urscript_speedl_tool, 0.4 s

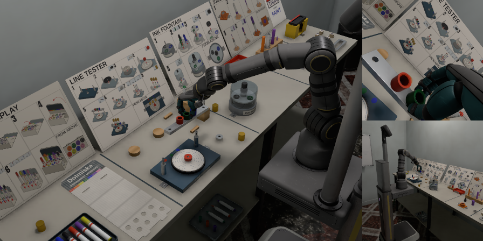R 15 909 1181, 0 100 0, -77 0 64, 17, tips 14 24 104, 20 55 105, 5 53 105. Base. Camera 1920, 0 62 78, 100 1 0

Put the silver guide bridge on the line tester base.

speedl(in_tool([0.136, -0.046, 0.060, 0.00, 0.00, 0.00]), a=5)
rq_move(248)
set_thumb([0.000, 0.000, 0.000])
set_index([0.000, 0.000, 0.000])
set_middle([0.000, 0.000, 0.000])
set_base([0.000, 0.000, 0.000])
